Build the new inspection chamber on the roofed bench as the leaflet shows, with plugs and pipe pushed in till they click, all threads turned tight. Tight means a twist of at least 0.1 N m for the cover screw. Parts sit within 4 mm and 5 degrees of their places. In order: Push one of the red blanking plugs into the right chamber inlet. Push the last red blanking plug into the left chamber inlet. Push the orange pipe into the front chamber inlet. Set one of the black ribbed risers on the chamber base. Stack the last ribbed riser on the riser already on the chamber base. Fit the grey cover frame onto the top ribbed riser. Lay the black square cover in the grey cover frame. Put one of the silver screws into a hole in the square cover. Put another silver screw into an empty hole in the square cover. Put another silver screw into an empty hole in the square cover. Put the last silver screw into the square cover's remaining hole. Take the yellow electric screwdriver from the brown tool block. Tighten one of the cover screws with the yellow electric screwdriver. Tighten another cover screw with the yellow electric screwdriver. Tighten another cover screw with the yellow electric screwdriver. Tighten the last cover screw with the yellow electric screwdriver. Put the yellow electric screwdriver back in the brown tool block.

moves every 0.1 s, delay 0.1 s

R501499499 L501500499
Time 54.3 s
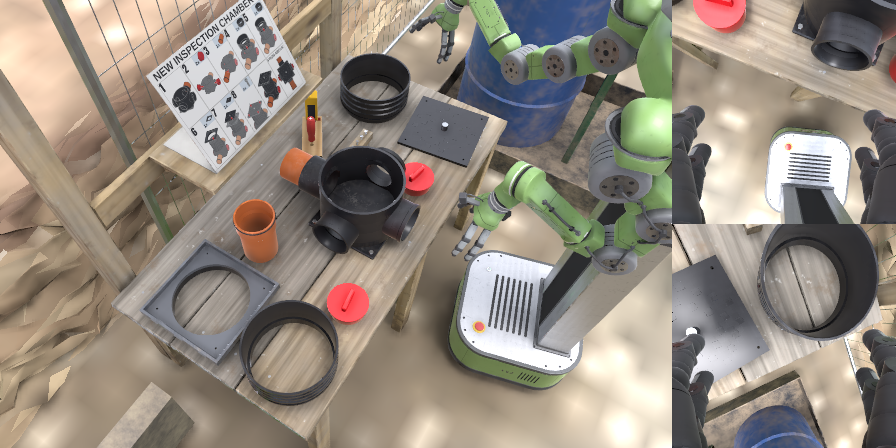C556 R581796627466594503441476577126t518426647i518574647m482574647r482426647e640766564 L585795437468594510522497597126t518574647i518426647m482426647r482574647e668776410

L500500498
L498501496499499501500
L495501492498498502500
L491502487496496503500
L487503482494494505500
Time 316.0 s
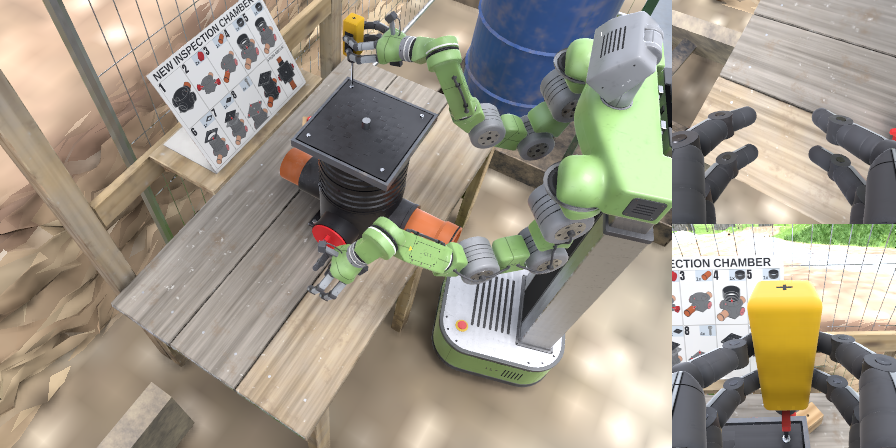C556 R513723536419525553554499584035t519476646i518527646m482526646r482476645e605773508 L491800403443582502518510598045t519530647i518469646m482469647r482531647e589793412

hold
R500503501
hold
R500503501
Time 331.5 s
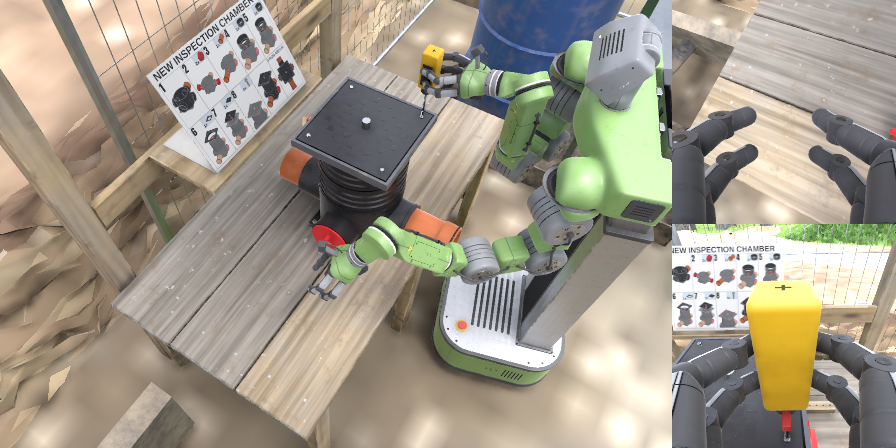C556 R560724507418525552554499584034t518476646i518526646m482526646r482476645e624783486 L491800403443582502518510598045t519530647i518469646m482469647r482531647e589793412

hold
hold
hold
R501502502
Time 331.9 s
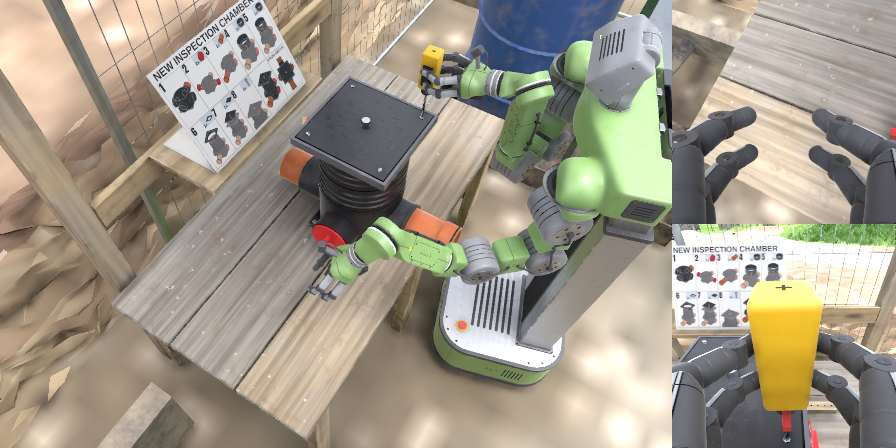C556 R559724506418525551552499585034t518476646i518526646m482526646r482476645e624784486 L491800403443582502518510598045t519530647i518469646m482469647r482531647e589793412

hold
R501502502500503500500
hold
hold
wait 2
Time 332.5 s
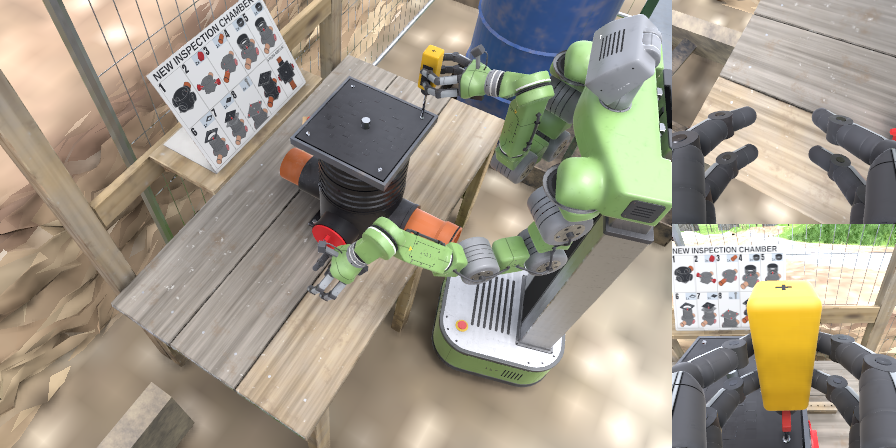C556 R560724507418525551553500585034t518476646i518526646m482526646r482475645e624784486 L491800403443582502518510598045t519530647i518469646m482469647r482531647e589793412

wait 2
R501501501500501500500
R501501502500500500500
R501500502500499500500
R501500501500499500500i501445461m501446462r501551469
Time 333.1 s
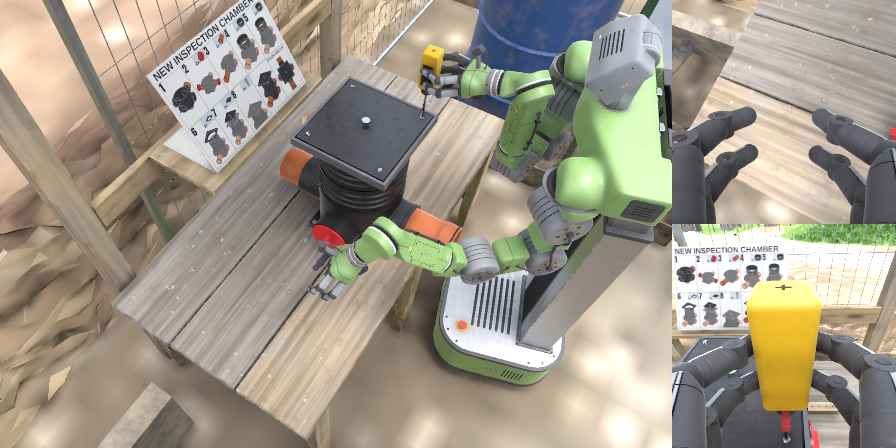C556 R560724507417524550552500586034t518476646i518526646m482526646r482475645e624784486 L491800403443582502518510598045t519530647i518469646m482469647r482531647e589793412

R501500501500499500500i501445461m501446462r501551468
R501500501500498500500
R501499501
R501499501500498500500
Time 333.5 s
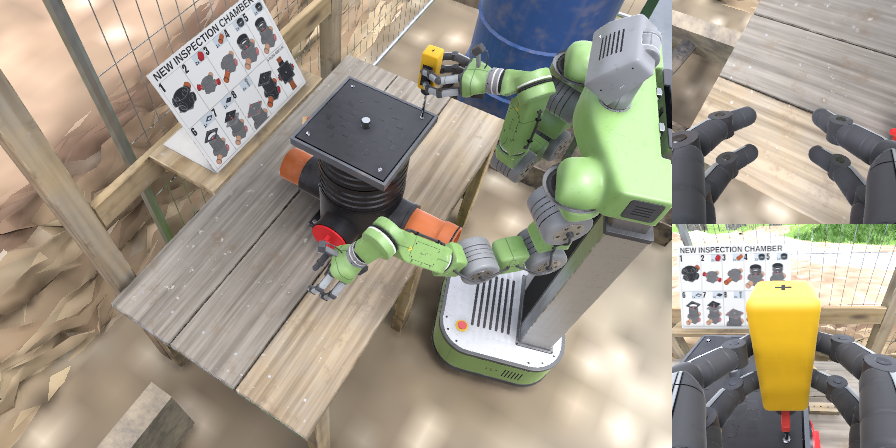C556 R559724507416525548549500587034t518476646i518526646m482526646r482475646e624784487 L491800403443582502518510598045t519530647i518469646m482469647r482531647e589793412

R501498501500498500500
R502497501500498500500
R502496501500498501500
R502496501500498501500
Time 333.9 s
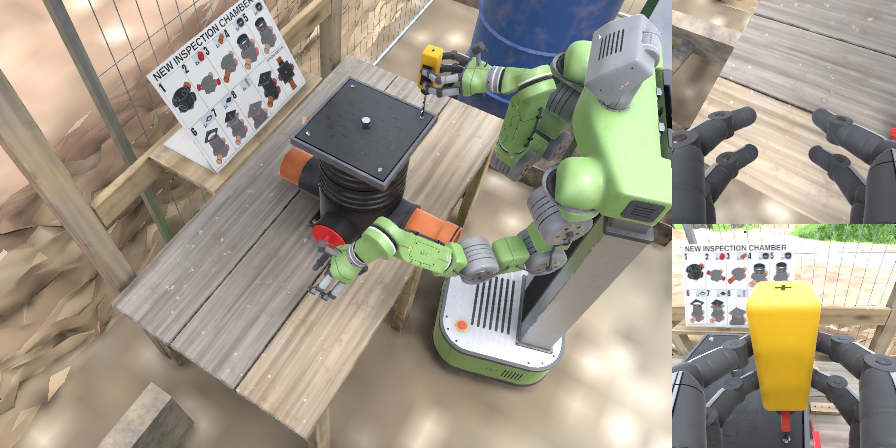C556 R559724507415525545547500588034t518476646i518526646m482526646r482475646e624783487 L491800403443582502518510598045t519530647i518469646m482469647r482531647e589793412

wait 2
R502499501
Ri501445461m501446462r501551468
R502498500i501445461m501446462r501551468
R499491496500499500500i501445461m501446462r501551468
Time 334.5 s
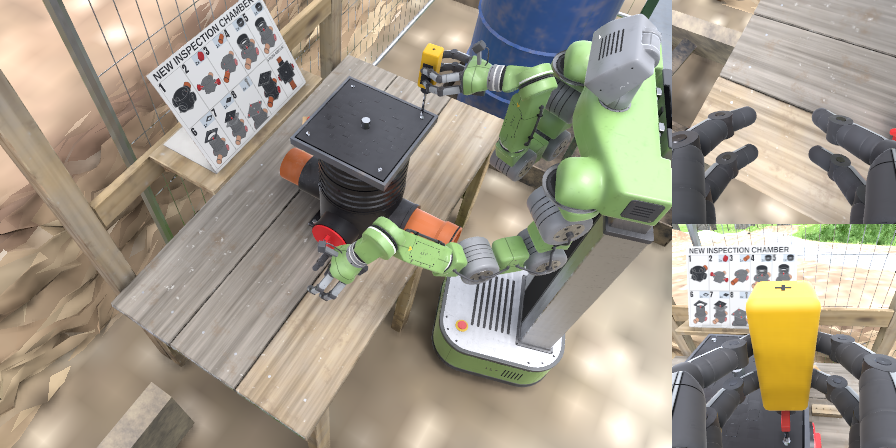C556 R559723507414525544546500589034t518476646i518526646m482526646r482475646e624783487 L491800403443582502518510598045t519530647i518469646m482469647r482531647e589793412

R495484490500498500500i501445461m501446462r501551468
R489480481500497500500i501445461m501446462r501551468
R483481472500497500500i501445461m501446462r501551468e482483478 Le500499500
R477487464500496501500i501445461m501446462r501551468
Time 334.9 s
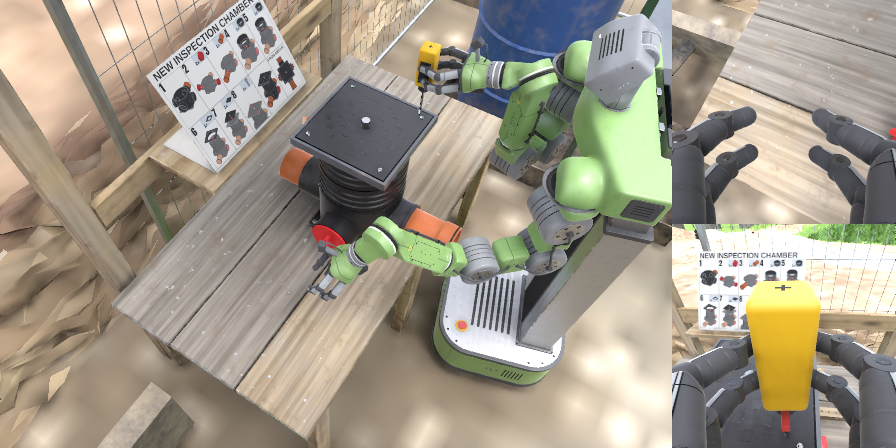C556 R556717501413525542543500590034t518476646i518526646m482526646r482475646e622778485 L491800403443582502518510598045t519530647i518469646m482469647r482531647e589793412

R474493458500496501500i501445461m501446462r501551468
R473498456500496501500i501445461m501446462r501551468
R474499457500495501500i501445461m501446462r501551468
R473499457500495501500i501445461m501446462r501551468
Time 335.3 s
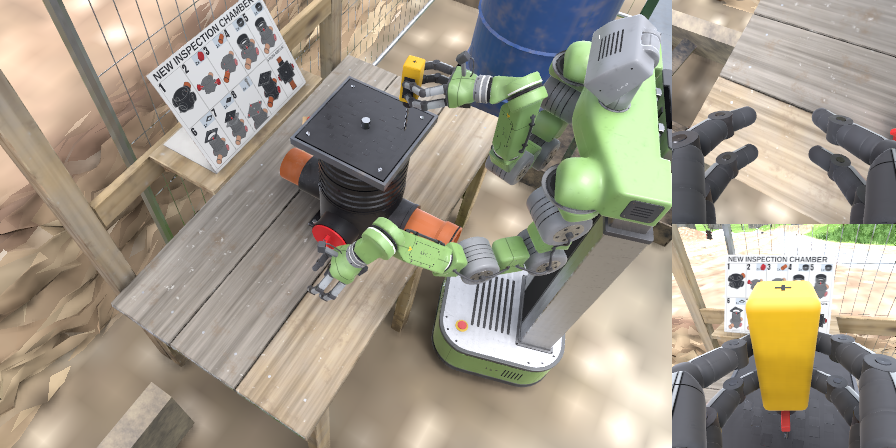C556 R544715483411525538539500592034t518476646i518526646m482526646r482475646e616773476 L491800403443582502518510598045t519530647i518469646m482469647r482531647e589793412

R473499458500495500500i501445461m501446462r501551468
R476499461500496500500i501445461m501446462r501551468
R480500467500496501500i501445461m501446462r501551468
R486504476i501445461m501446462r501551468
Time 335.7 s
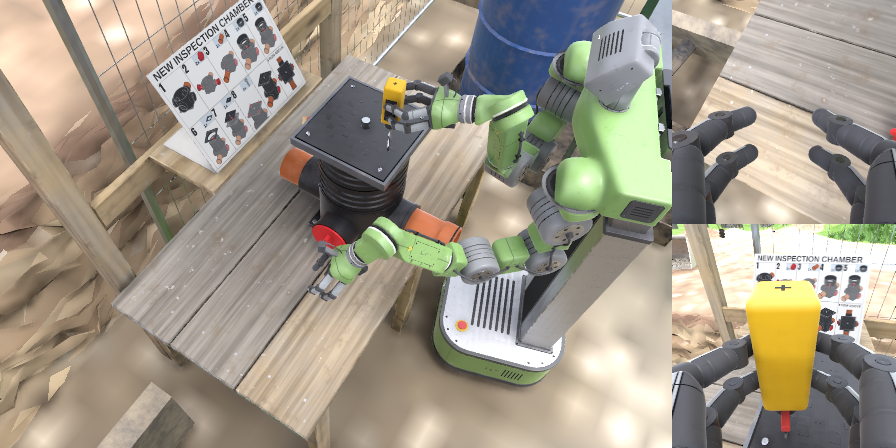C556 R532715466409525533534499594034t518476646i518526646m482526646r482475646e614768471 L491800403443582502518510598045t519530647i518469646m482469647r482531647e589793412

R491509485500498501500i501445461m501446462r501551468
R497513493i501445461m501446462r501551468
R500514499i501445461m501446462r501551468
R502509501i501445461m501446462r501551468
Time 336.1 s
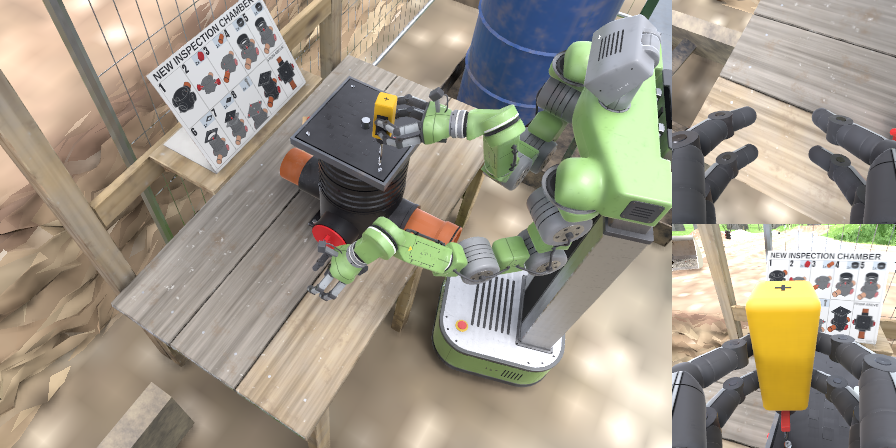C556 R528719460408524531531500595034t518476646i518526646m482526646r482475646e613769469 L491800403443582502518510598045t519530647i518469646m482469647r482531647e589793412

Ri501445461m501446462r501551468
R502499501i501445461m501446462r501551468
Ri501445461m501446462r501551468
R502499501i501445461m501446462r501551468
R503501502i501445461m501446462r501551468
R505502502i501445461m501446462r501551468
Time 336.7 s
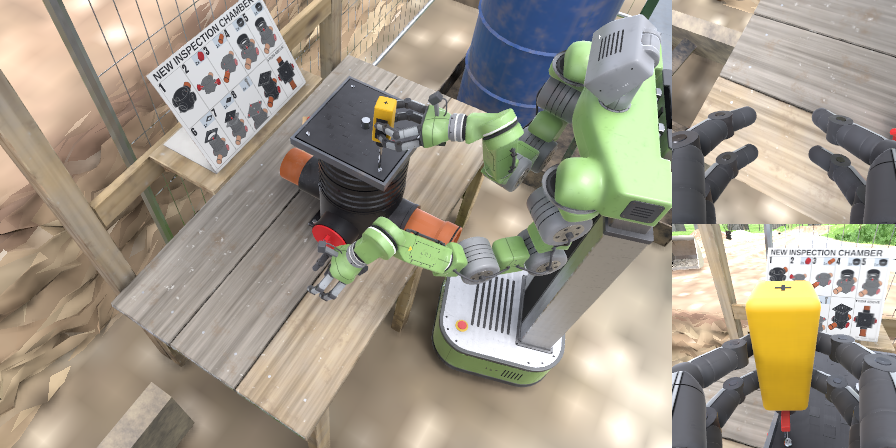C556 R528721460408524530531500595034t518476646i518526646m482526646r482475646e614772470 L491800403443582502518510598045t519530647i518469646m482469647r482531647e589793412

R504503502i501445461m501446462r502551468
R503503501i501445461m501446462r502551468
Ri501445461m501446462r502551468
Ri501445461m501446463r502551468
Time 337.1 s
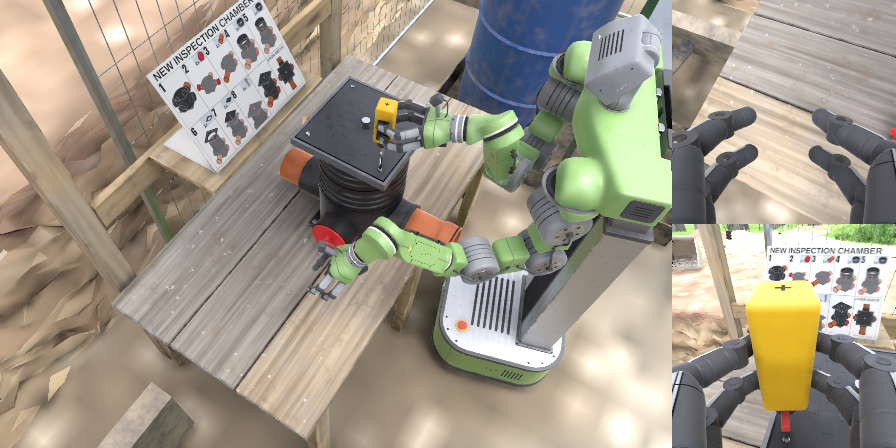C556 R529723460408524530531500595034t518476646i518526646m482526646r482475646e614773470 L491800403443582502518510598045t519530647i518469646m482469647r482531647e589793412

Ri501445461m501446463r502552468
Ri501445461m501446462r502551468
R502500501i501445461m501446463r502552468
R502501501i501445461m501446463r502552468
R501502501i501445461m501446463r502552468
Ri501445461m501446463r502552468
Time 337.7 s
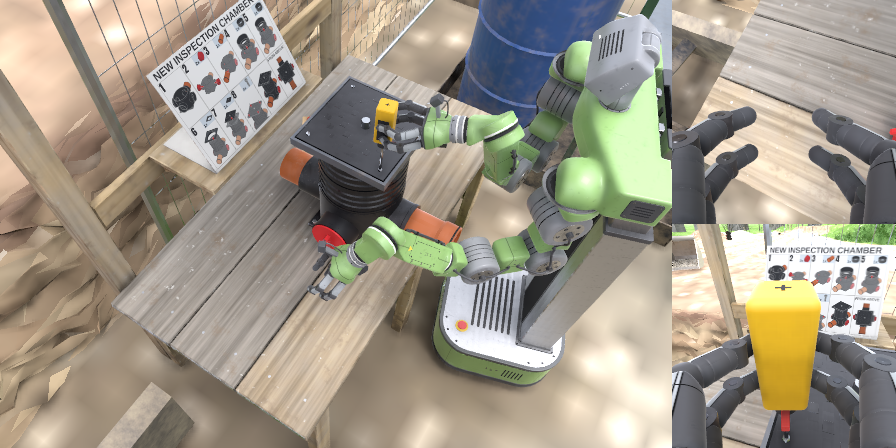C556 R529723460408524530531500595034t518476646i518526646m482526646r482475646e614774470 L491800403443582502518510598045t519530647i518469646m482469647r482531647e589793412

R500503500t499539480i501445461m501446463r502552468
Ri501445461m501446463r502552468
Ri501445461m502446463r502552468
Ri501445461m501446463r502552468
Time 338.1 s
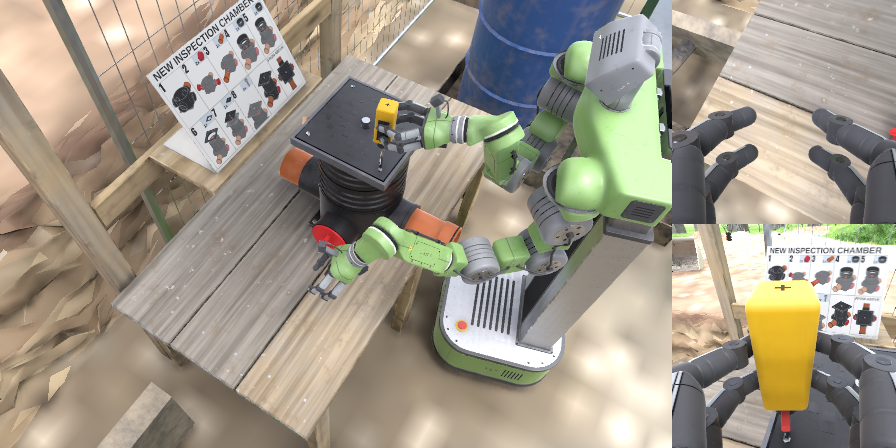C556 R529723460408524530531500595034t518476646i518526646m482526646r482475646e614774470 L491800403443582502518510598045t519530647i518469646m482469647r482531647e589793412

Ri501445461m501446463r502552468
Ri501445461m501446463r502552468
R501503501i501445461m501446463r502552468
Ri501445461m501446463r502552468
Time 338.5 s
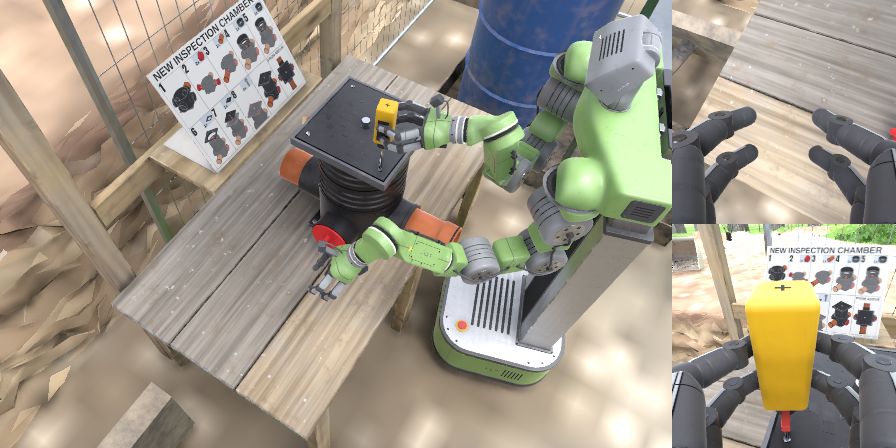C556 R529723460408524530531500595034t518476646i518526646m482526646r482475646e614774470 L491800403443582502518510598045t519530647i518469646m482469647r482531647e589793412

Ri501445461m501446463r502552468
Ri501445461m501446463r502552468
Ri501445461m501446463r502552468
Ri501445461m501446463r502552468
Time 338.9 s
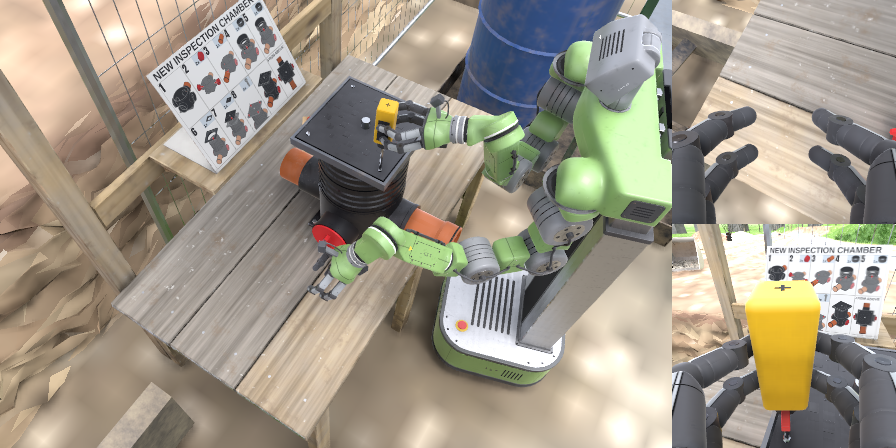C556 R530723460408524530531501595034t518476646i518526646m482526646r482475646e614774470 L491800403443582502518510598045t519530647i518469646m482469647r482531647e589793412

Ri501445461m501446463r501552468
Ri501445461m501446463r501552468
Ri501445461m501446463r501552468
Ri501445461m501446462r501552467
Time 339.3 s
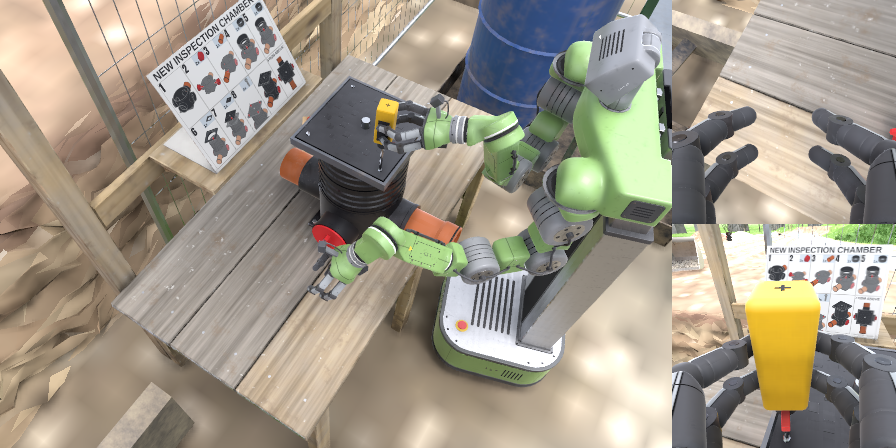C556 R529723460408524530531501595034t518476646i518526646m482526646r482475646e615774470 L491800403443582502518510598045t519530647i518469646m482469647r482531647e589793412

R500503500i501445461m501446462r501552467
Ri501445461m501446463r501552468
Ri501445461m501446463r501552468
Ri501445461m501446463r501552468
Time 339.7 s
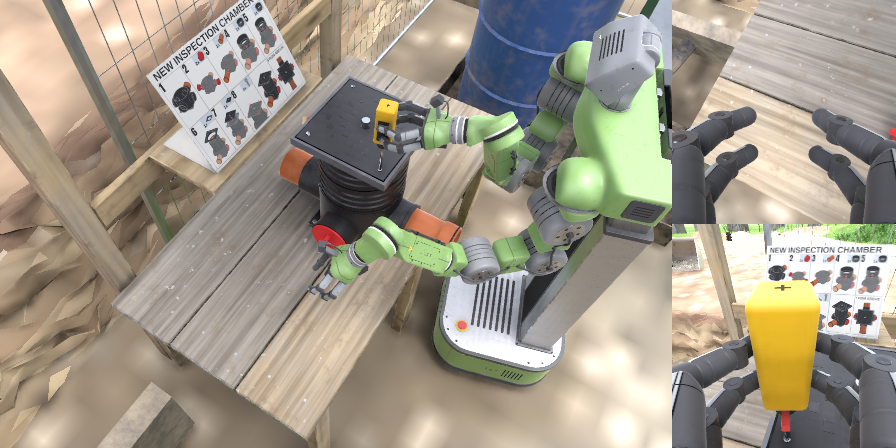C556 R529723460408524530531501595034t518476646i518526646m482526646r482475646e614774470 L491800403443582502518510598045t519530647i518469646m482469647r482531647e589793412

Ri501445461m501446462r501552467
Rt501539480i501445461m501446462r501552467
Ri501445461m501446463r501552468
Ri501445461m501446463r501552468
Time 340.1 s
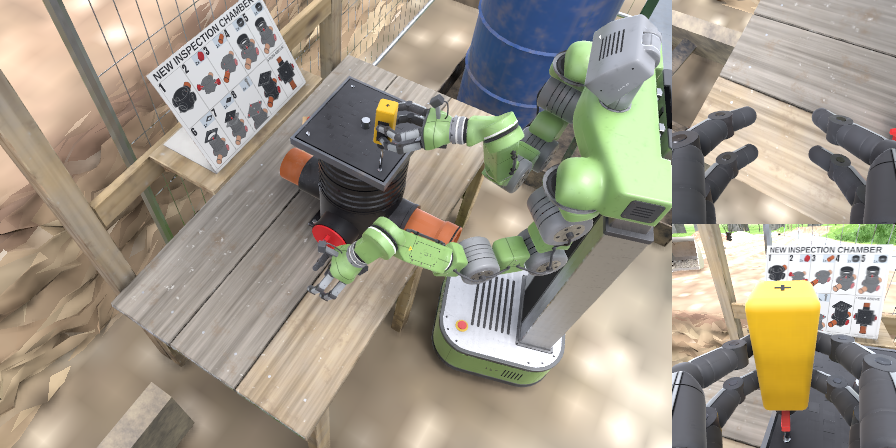C556 R529723460408524530531500595034t518476646i518526646m482526646r482475646e614774470 L491800403443582502518510598045t519530647i518469646m482469647r482531647e589793412

Rt500539480i501445461m501446463r501552467
Ri501445461m501446463r501552467
Ri501445461m501446463r501552467
Ri501445461m501446463r501552467
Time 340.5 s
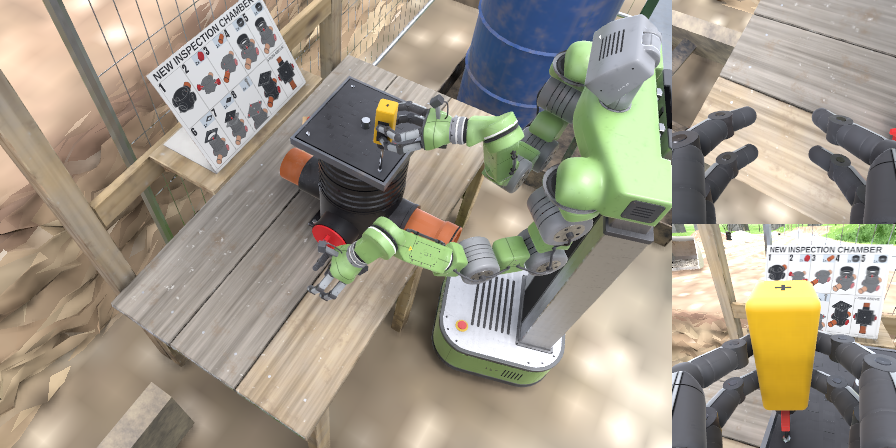C556 R529724460408524530531500595034t518476646i518526646m482526646r482475646e614774470 L491800403443582502518510598045t519530647i518469646m482469647r482531647e589793412

R501503501i501445461m501446463r501552467
Ri501445461m501446463r501552467
Ri501445461m501446463r501552467
Ri501445461m501446463r501552467
